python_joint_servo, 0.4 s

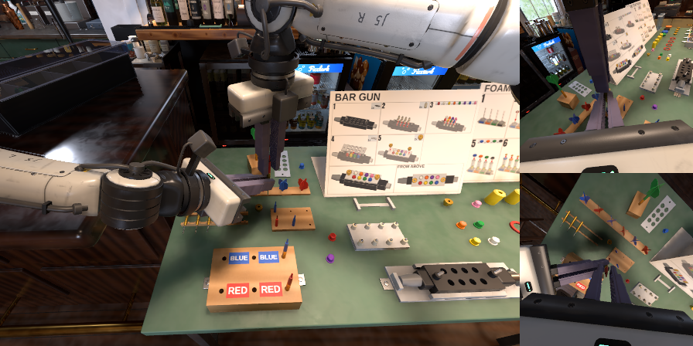R joints 108 11 -92 79 -73 94 -144, 473 -10 1066, 0 0 -100, 54 -84 0, 16. L joints 103 44 -116 133 21 -38 82, 467 -5 1021, 59 -63 -50, -73 -68 0, 7. Torso joints 377. Base. Camera 152 1 1350, 72 1 -69, 2 -100 0
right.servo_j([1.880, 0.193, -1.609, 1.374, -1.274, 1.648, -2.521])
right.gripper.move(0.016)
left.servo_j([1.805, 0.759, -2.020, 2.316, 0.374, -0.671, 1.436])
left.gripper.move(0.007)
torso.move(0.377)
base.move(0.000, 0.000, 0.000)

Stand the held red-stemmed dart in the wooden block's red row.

right.servo_j([1.868, 0.189, -1.592, 1.370, -1.290, 1.663, -2.717])
right.gripper.move(0.000)
left.gripper.move(0.000)
